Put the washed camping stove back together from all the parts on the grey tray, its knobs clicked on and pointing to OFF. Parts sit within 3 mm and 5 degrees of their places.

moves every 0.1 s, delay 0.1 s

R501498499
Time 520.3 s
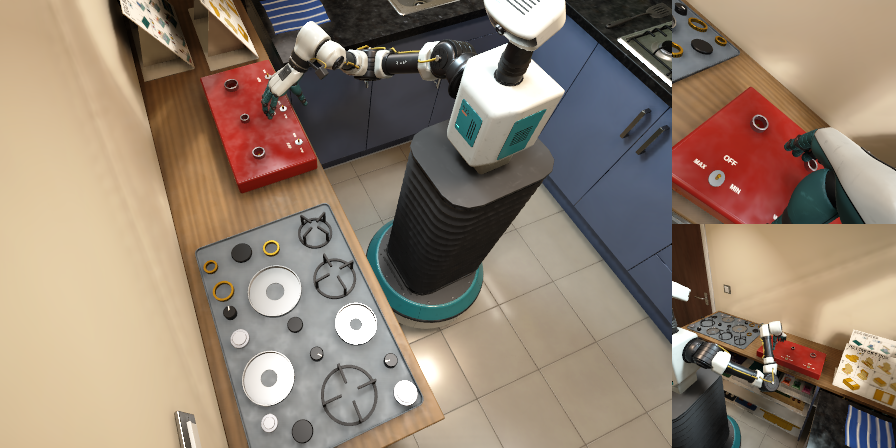C562 R459726475500600500410500457096t515488623i521606624m504606625r487607622l472604602e524730528

hold
Ri501500500r500489501l500498501
Ri502500500m501500500r500458494l502476507
Ri502500500m502500500r502437467l506446496
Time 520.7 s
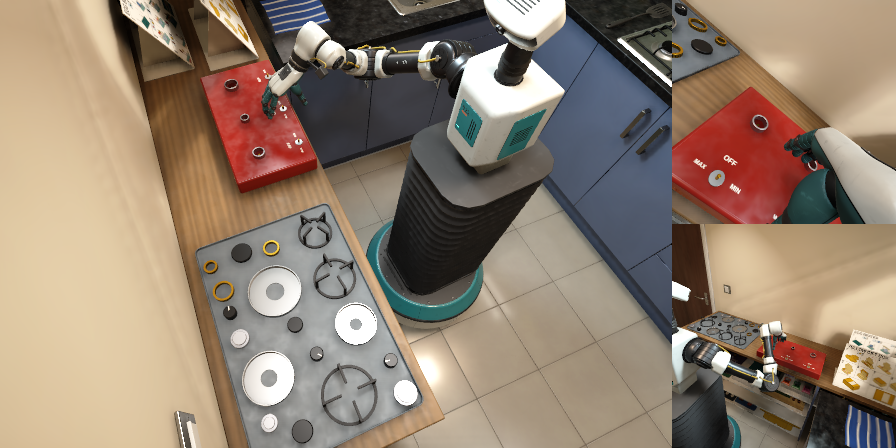C562 R459726475500600500410500457096t515488623i522605624m504606625r487599622l472602603e524730528

Rm502500500r503450448l507439468
Rl505462455
Rl501489465
Rl500501487
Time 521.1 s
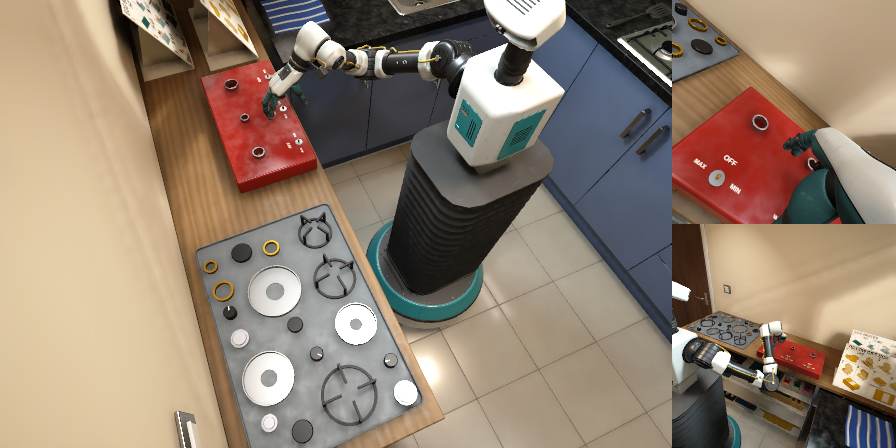C562 R459726475500600500409500457096t515488623i523606624m506606625r490539572l479537570e524730528

Rt500501500i500499500m500499500r500501495l500502494
Rt500512501i500485501m500488500
R501497498
R501496498t500514501i501487500m500488500
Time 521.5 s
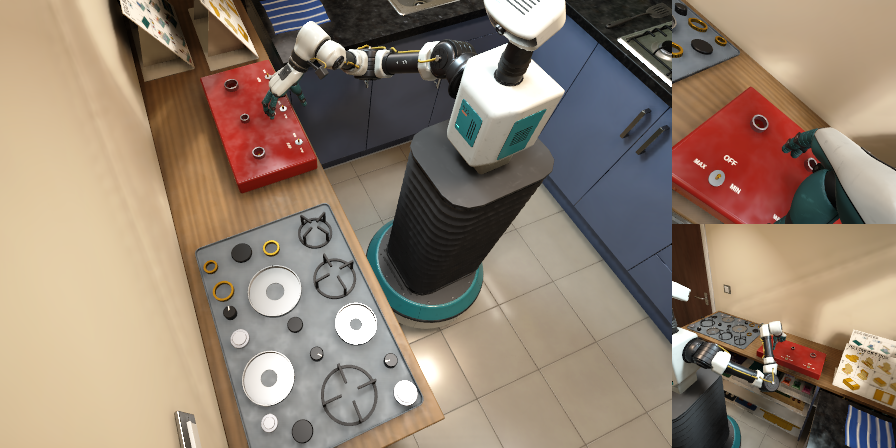C562 R459726475500600500409500457088t515495624i523596626m506599625r490540567l478539560e524730528

Rt500512500i501489500m500488500
Rt500513500i500488500m500488500
Rt500512500i500488500m500488500
Rt500511500i500488500m500488500
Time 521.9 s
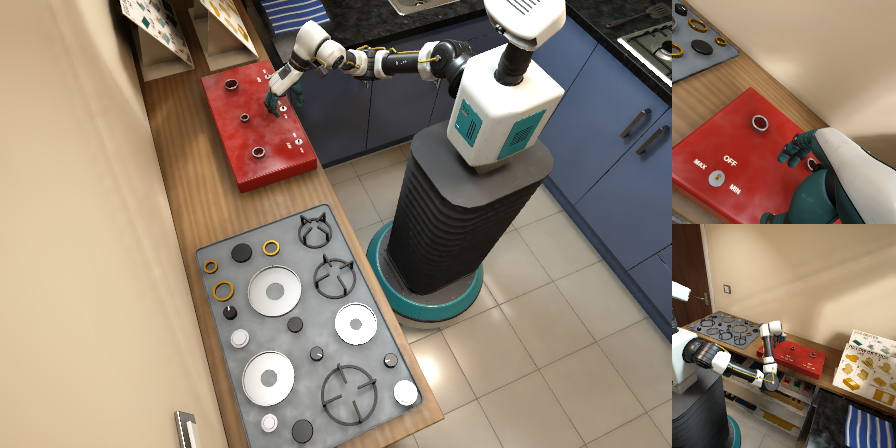C562 R459726475500600500409500457057t515511624i524580625m506584625r490540566l479539560e524730528

Rt500510500i500488500m500488500
Rt500509500i500488500m500488500
R501497498t500510500i500495500m500489500
Rt500509500i500496500m500495500
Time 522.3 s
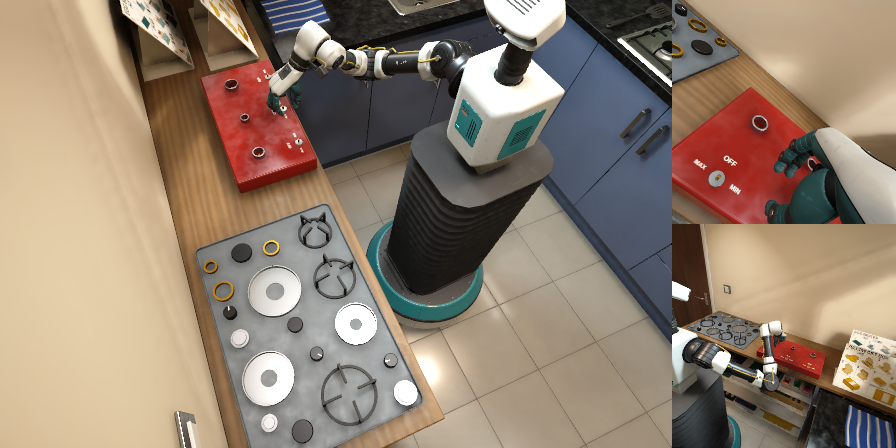C562 R459726475500600500409500457030t515523625i524566626m506569626r490540566l479539560e524730528

R501497498t500504500m500496500
Rt500502499m500498499
Rt501514496i499492498m500491497r500500498l500500498
Rt500504499i500498499m500498499r500500499l500500499
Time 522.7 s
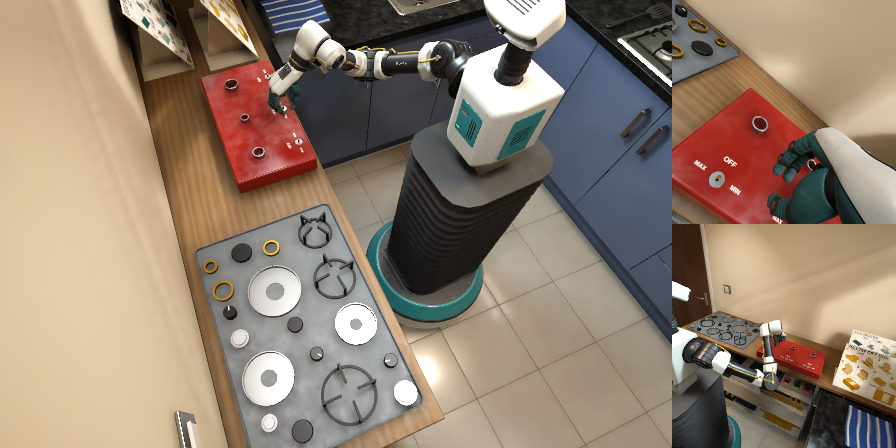C562 R459725475500600500410500457019t515529624i524563625m506563625r490540566l478539560e524730527

R501495498t501512497i499494498m500495498r500500498l501500498e501495503
R502488498t499494502i500504501m500504502r500500501l501499501e501490501
R502479499e501483499
R501473499l500500501e500479497
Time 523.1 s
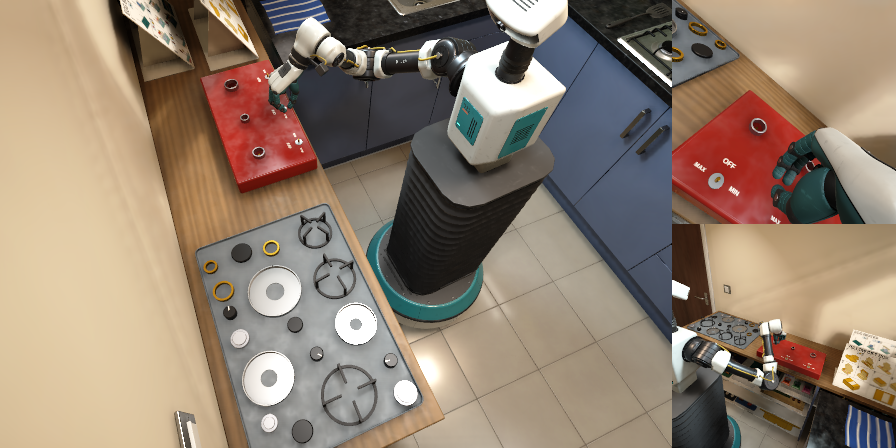C562 R459722475500600500410500457009t515536623i523560625m506561624r490540565l479539559e523729527

R501470499e499477495
R501474499e501478497
R500477499e502479498
R500478498e502479499
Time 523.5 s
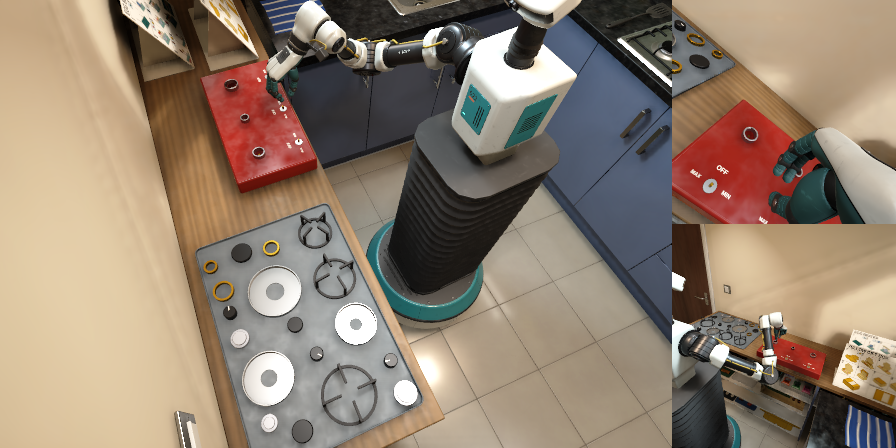C562 R459711475500600500409500457017t515531624i523563625m506563626r490540566l479539559e523720523

R501477498e502479500
R501479499e503479501
R501479499e502479501
R501480498e503480502
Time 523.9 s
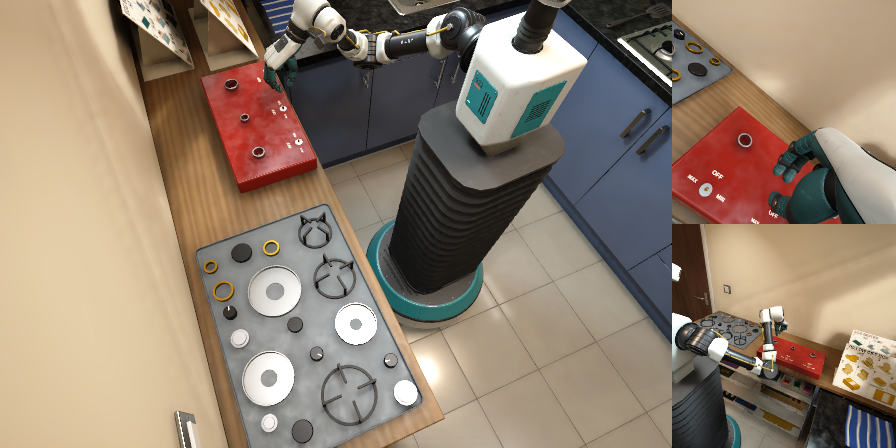C562 R459702475500600500410500457017t515531624i523563625m506563626r490540566l479539559e523712522

R501485498e505482504
Re505489505
hold
hold
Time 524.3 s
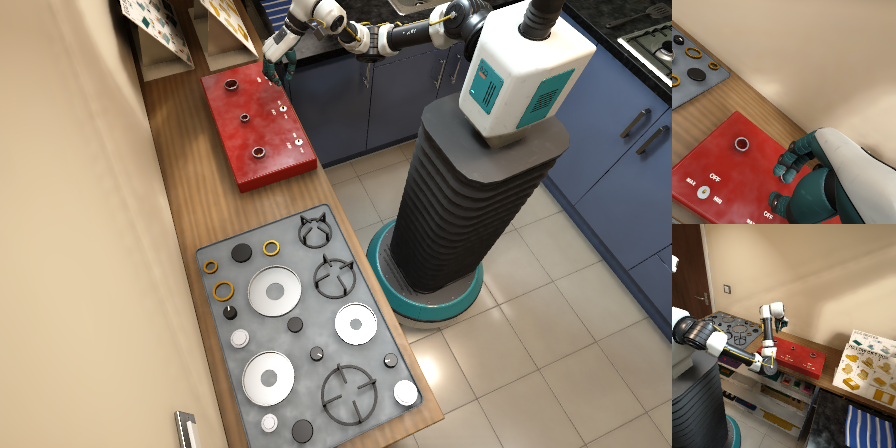C562 R459697475500600500409500457017t515531624i523563625m506563626r490540566l479539559e524705521

hold
hold
B500501501
B502505509
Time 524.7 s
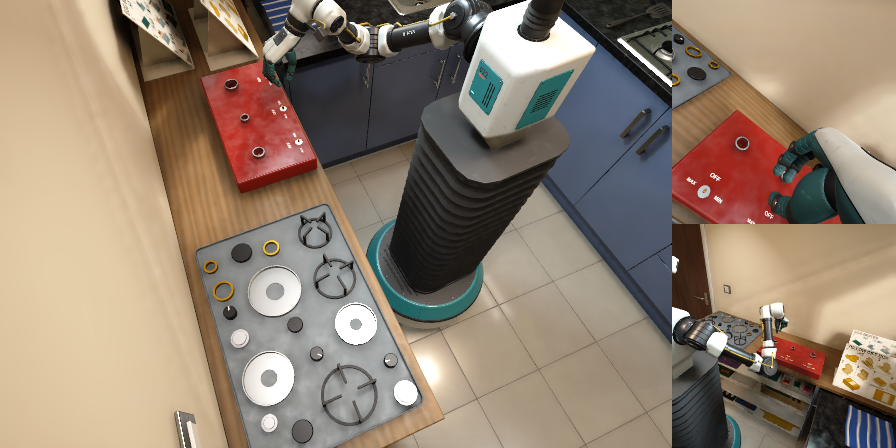C562 R459698475500600500410500457017t515531624i523563625m506563626r490540566l479539559e524706521

B506514524
B510525541
B512534555
B514540564
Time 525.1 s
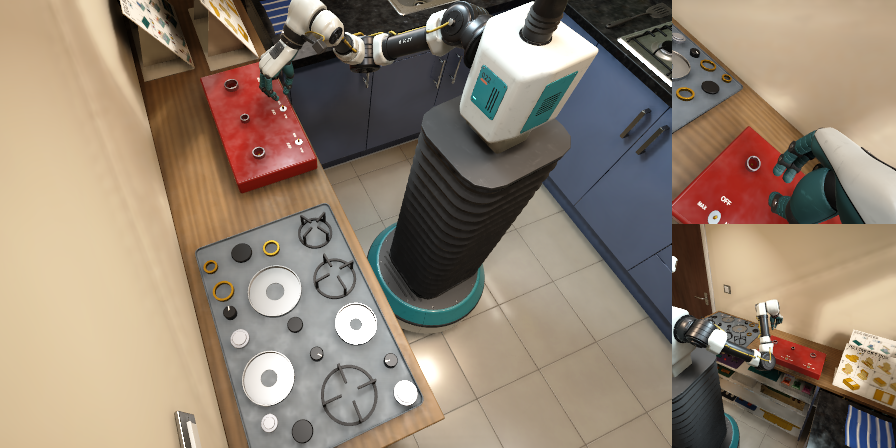C562 R458697456500600499413500450017t515531624i523563625m506563626r490540566l479539559e519706509

R500498494 B514542568
B514541567
B513537560
B511530549
